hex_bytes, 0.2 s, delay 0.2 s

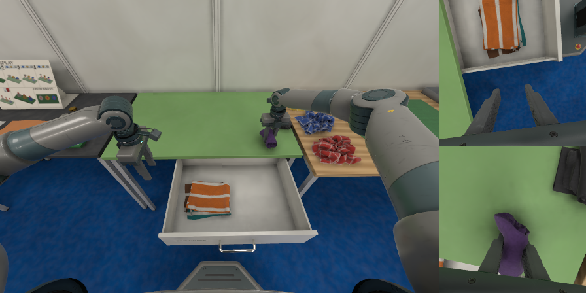R 268 641 624, 0 100 0, 99 0 10, 31. L -263 513 340, 0 100 1, 1 1 -100, 51. Base. Head 0 48. Camera 1466, 0 75 67, 100 0 0

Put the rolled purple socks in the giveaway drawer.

7F07F879A800800800C388008008008008008009A2800800800800800
